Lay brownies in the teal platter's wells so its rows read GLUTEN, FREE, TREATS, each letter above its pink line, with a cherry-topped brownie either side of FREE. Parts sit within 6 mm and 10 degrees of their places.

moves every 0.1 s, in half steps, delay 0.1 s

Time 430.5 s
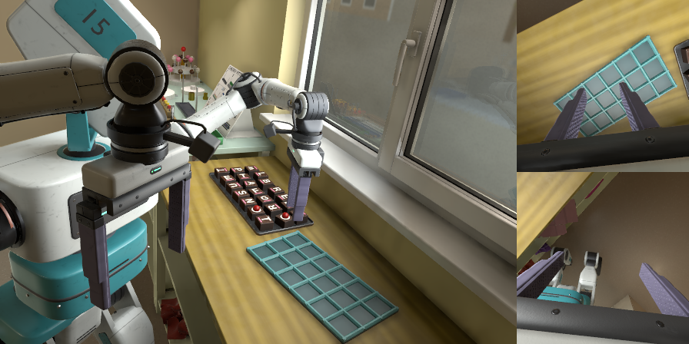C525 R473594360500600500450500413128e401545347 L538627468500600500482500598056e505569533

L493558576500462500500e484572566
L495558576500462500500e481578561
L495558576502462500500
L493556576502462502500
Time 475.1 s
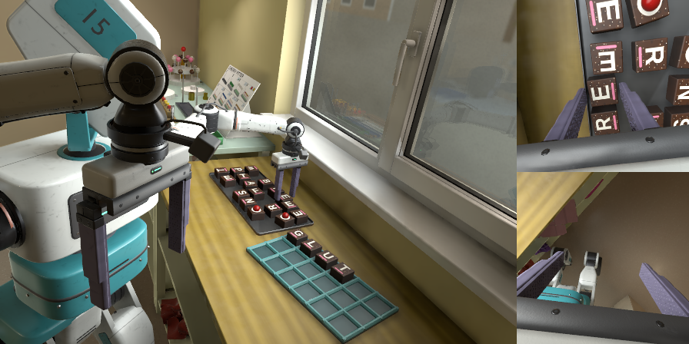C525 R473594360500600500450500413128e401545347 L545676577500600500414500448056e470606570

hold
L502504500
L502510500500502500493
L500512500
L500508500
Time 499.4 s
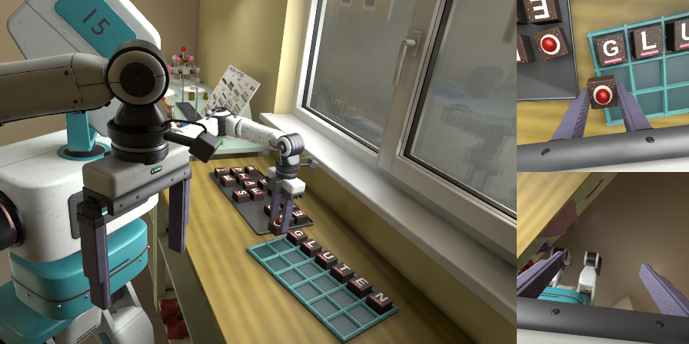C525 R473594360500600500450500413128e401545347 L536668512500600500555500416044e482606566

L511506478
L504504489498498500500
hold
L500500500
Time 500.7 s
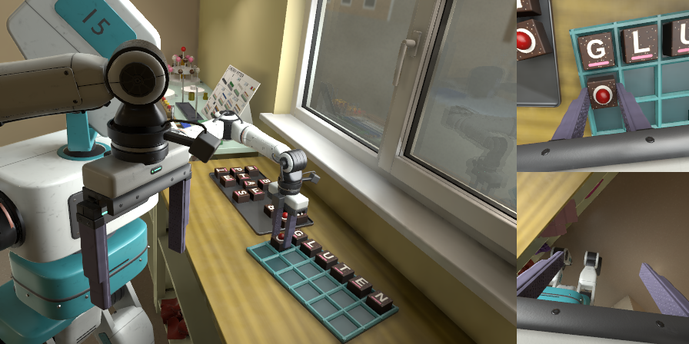C525 R473593360500600500450500413128e401545347 L538677507500600500558500419044e488607563

L500502500500500500500
hold
hold
hold
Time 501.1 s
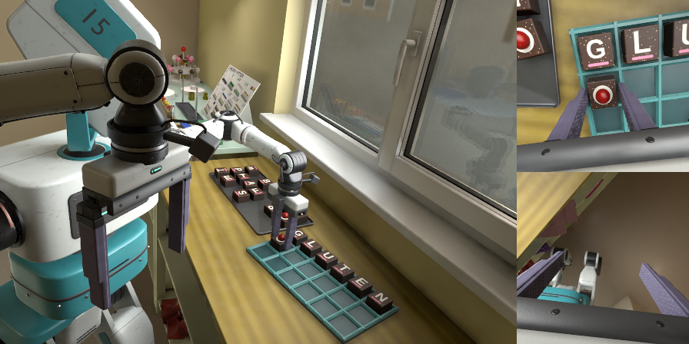C525 R473594360500600500450500413128e401545347 L538678507500600500558500419051e488607563

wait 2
L500490500
L500478502
L499462504
L498452508
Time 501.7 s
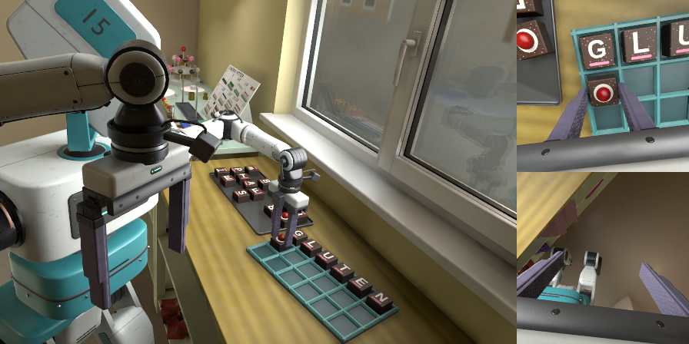C525 R473594360500600500450500413128e401545347 L538674508500600500558500419051e487607563

L495454524
L489464543500502500500
L482474566500504500500e450502526
L479484583e437504528
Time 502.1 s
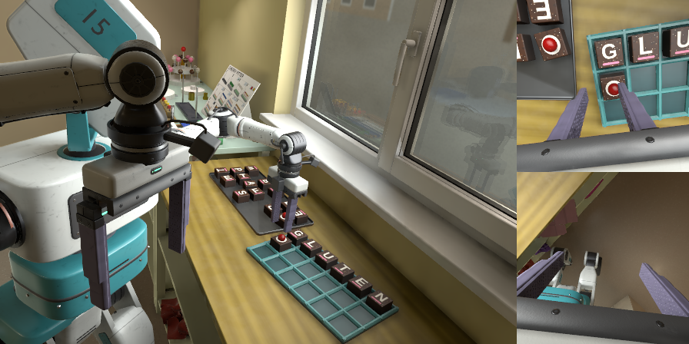C525 R473594360500600500450500413128e401545347 L537665515501600500557500418051e483606565

L477494593500502502500e429502526
L476498597500504502500e428498522
L476500597e431502518
L476500597502504500500
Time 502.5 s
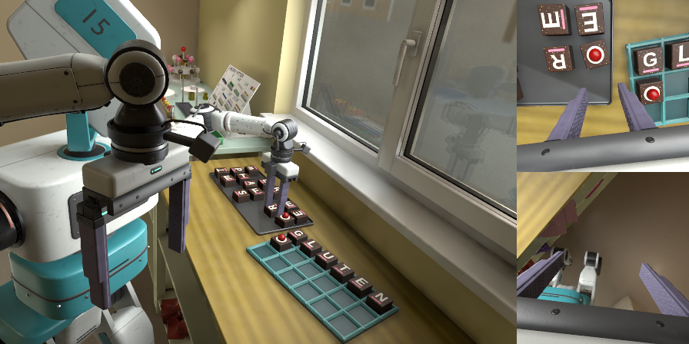C525 R473594360500600500450500413128e401545347 L532664535500600499555500417051e468607571

L476500597
L476500597500502500500
L476500597500504500500
L476502597
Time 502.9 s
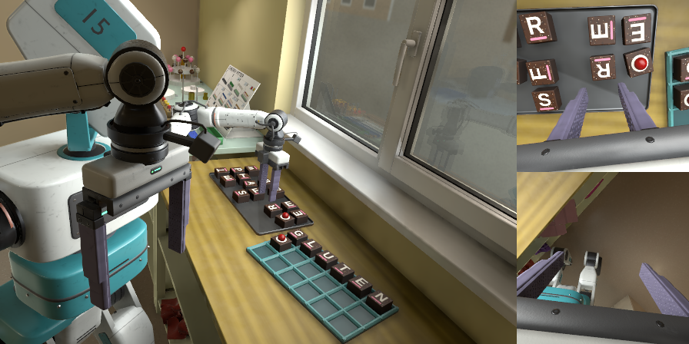C525 R473594360500600500450500413128e401545347 L526664556500600499554499416051e455606573

L477506593502504500500e465504501
L478510587e471510500
L483518574502502500500
L488526559502504500500
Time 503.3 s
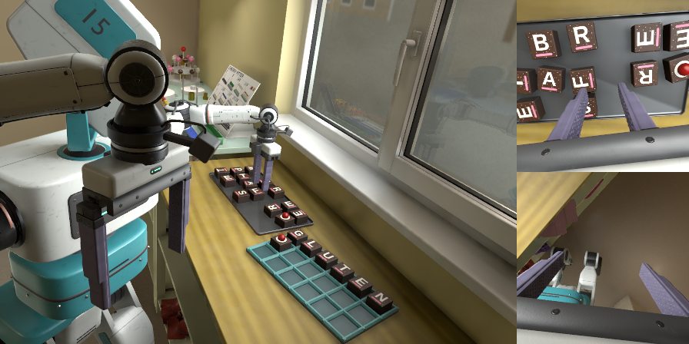C525 R473594360500600500450500413128e401545347 L521665576500600499552499414051e447607573

L490532539
L493534523
L498530510
L502524502
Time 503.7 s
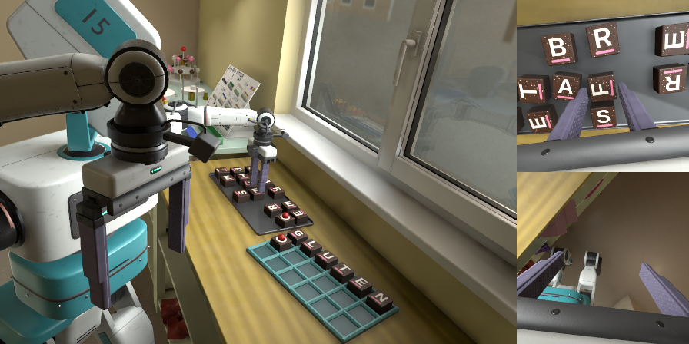C525 R473593360500600500450500413128e401545347 L519673584499600500550500413051e445607573

L502516498500502500500
L500508498
L500504500
hold
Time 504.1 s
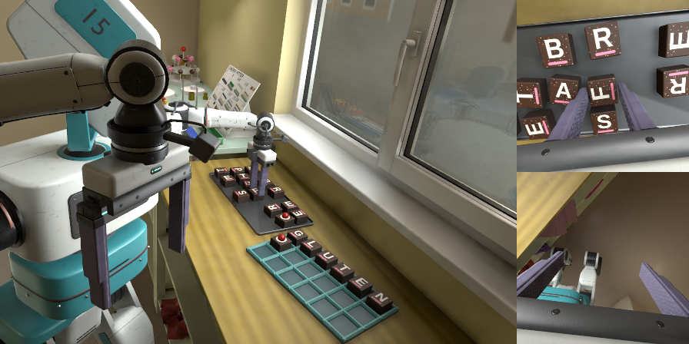C525 R473593360500600500450500413128e401545347 L519675583499600500549500413051e445608573

hold
hold
L500506498500498498500
L500510498500498498497
L500512498
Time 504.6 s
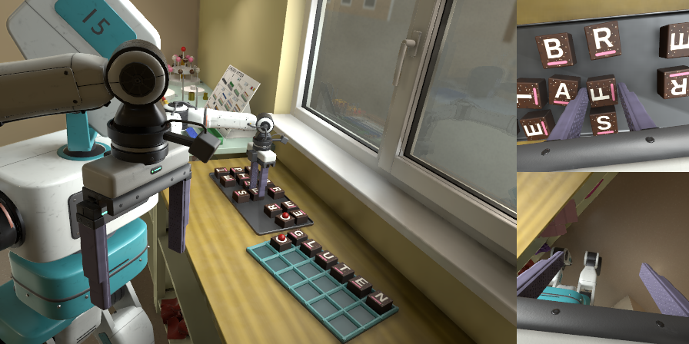C525 R473594360500600500450500413128e401545347 L519677583500600500550500413051e445608573

L500508500
L500504500
hold
hold
hold
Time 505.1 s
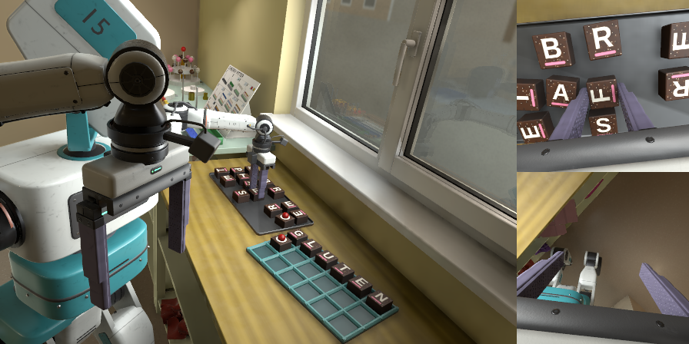C525 R473594360500600500450500413128e401545347 L519678583500600500550500413048e445608573

hold
L500500500500500500497
hold
hold
L500500500500500500496
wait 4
L500490500
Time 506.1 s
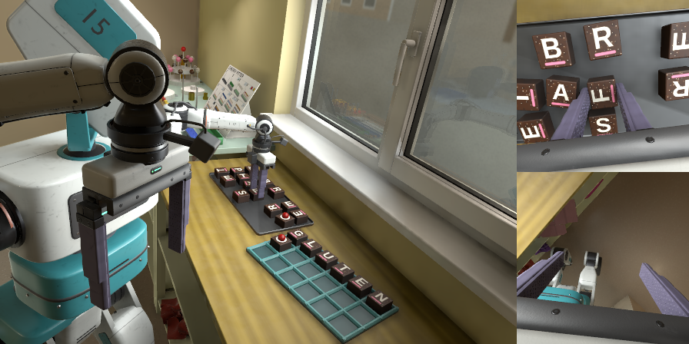C525 R473594360500600500450500413128e401545347 L519678583500600500550500413044e445608573

L500478500e500502500
L500462500
L500450498
L502450490500506500500
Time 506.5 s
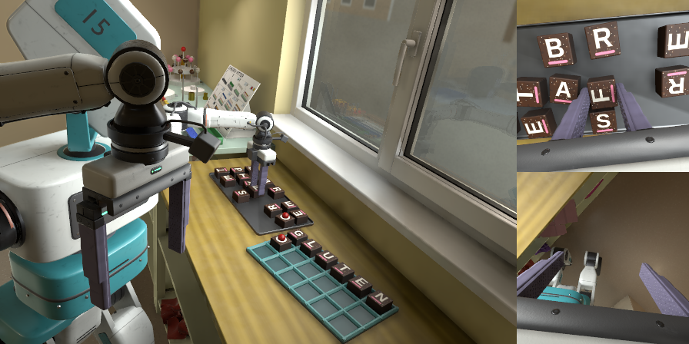C525 R473594360500600500450500413128e401545347 L519673583500600500550500413044e445608573

L506458479500512500500
L512472460500522500500e514500501
L518484440500532500500e522502501
L525492426500536500500e524502501
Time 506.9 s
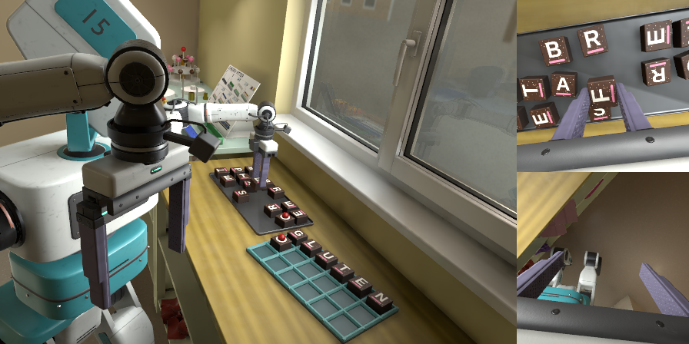C525 R473593360500600500450500413128e401545347 L521664578500600500542500409044e446606573

L527498416500538502500e537502499
L528500412500538500500e537502499
L526500411500538500500e546502497
L528498412500538500500
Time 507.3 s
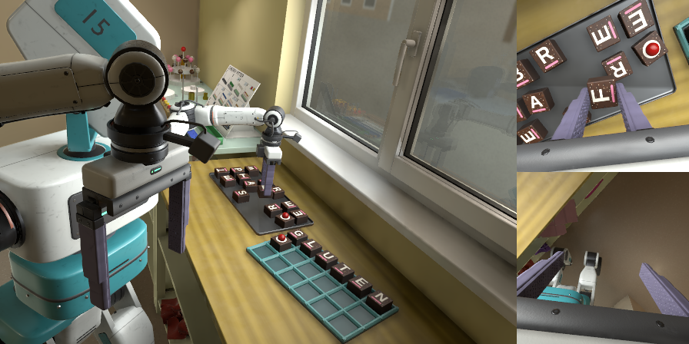C525 R473594360500600500450500413128e401545347 L527663561500600501515500401044e453607573

L528500412498538500500
L528500412498538500500
L528500412500538500500
L528500412500538500500
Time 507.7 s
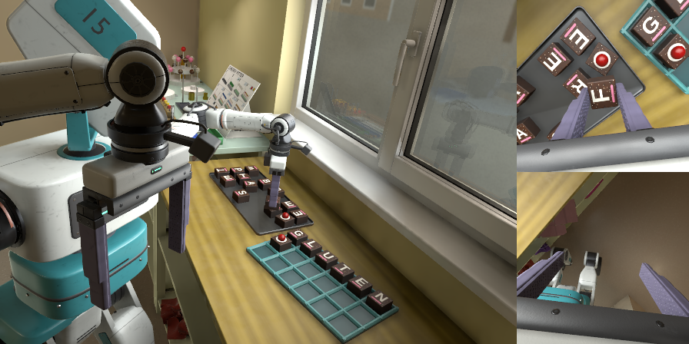C525 R473594360500600500450500413128e401545347 L533663542500600500486500401044e464606572

L528500412498538500500
L528500412498538500500
L526500411500538500500
L526502411500538500500
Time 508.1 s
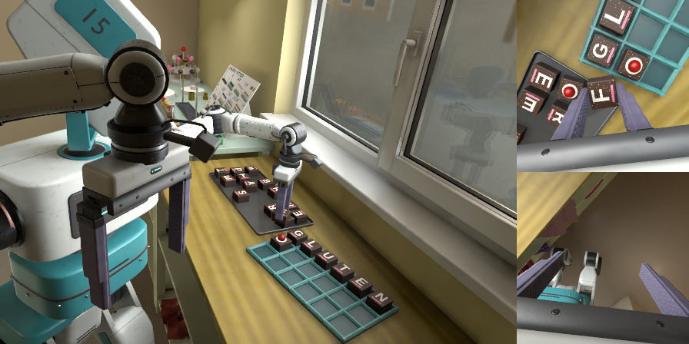C525 R473593360500600500450500413128e401545347 L539663522500600500458500409044e479606567

L528504414498538500500
L526510422498538500500
L522516431500538500500
L517520446500534500500
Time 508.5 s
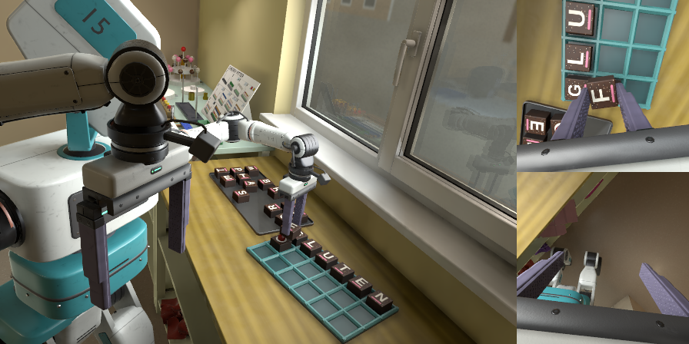C525 R473594360500600500450500413128e401545347 L545665504500600500433500425044e494607559

L512518462500528500500
L508512479498516500500
L504508491498508500500
hold
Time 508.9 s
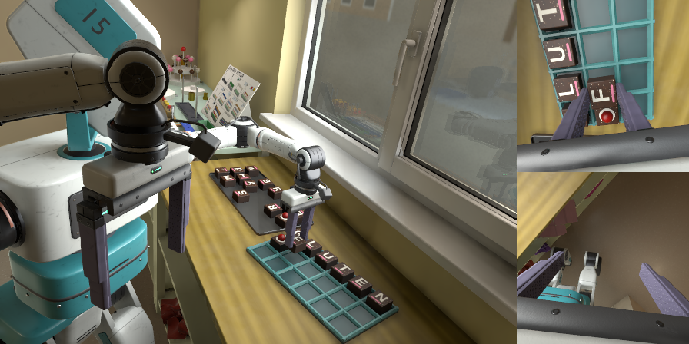C525 R473594360500600500450500413128e401545347 L548668495500600500420500440044e501608553

hold
hold
hold
L500510498
L500520498
